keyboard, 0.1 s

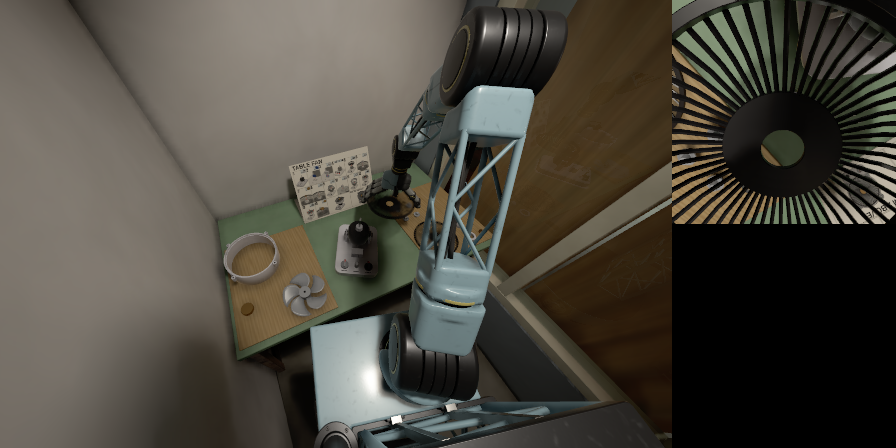R 241 722 700, -1 100 2, -96 -1 26, 152, tips 0 -118 157, 30 113 163, 0 116 161, -30 113 163. Base. Camera 1701, 0 78 62, 100 0 0

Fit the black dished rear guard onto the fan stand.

> a22 r9 s16
